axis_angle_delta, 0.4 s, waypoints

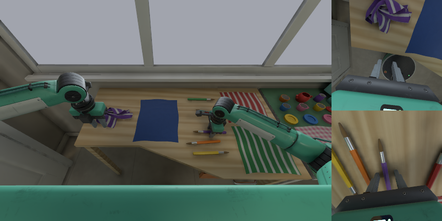R 483 -246 752, 0 -1 -100, 100 -3 0, 43. L 430 282 912, 0 0 -100, 0 -100 0, 30. Base. Head 0 52. Camera 129 0 1395, 61 0 -79, 0 -100 0

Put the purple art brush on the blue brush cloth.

right position: 0.2 -0.1 0.1; rotation: 0.99 0.12 0.01 0.5; gripper: 3.9
left position: 0.0 0.0 0.0; rotation: -0.66 -0.73 -0.18 0.1
base: 0.0 0.0 0.0
